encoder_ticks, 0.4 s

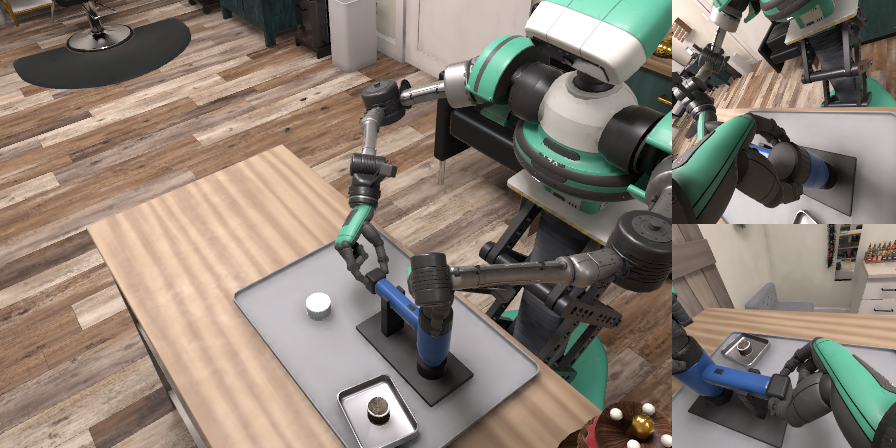R joints 62 54 -59 111 -117 45 -111, 544 -64 132, -1 69 -72, 100 0 -1, 19, tips 15 23 124, 15 68 125, 7 45 63, -10 43 56, -22 42 51. L joints 100 22 -87 50 126 -105 -103, 542 111 176, 1 -1 -100, 74 67 0, 54, tips 15 -13 125, 24 -81 126, 6 -82 126, -11 -43 56, -22 -41 51. Torso joints 252. Base. Camera 1016 555 957, -40 -63 -66, -81 58 -6
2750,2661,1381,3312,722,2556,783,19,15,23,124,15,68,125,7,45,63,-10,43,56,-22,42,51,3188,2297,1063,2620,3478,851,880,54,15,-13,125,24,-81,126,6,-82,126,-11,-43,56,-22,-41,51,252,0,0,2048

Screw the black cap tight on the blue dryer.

2750,2662,1381,3310,725,2556,781,4,16,43,119,17,52,120,7,45,63,-10,43,56,-21,42,51,3188,2261,1063,2569,3465,801,813,62,16,-7,125,24,-87,125,6,-88,126,-11,-43,57,-21,-41,52,252,0,0,2048
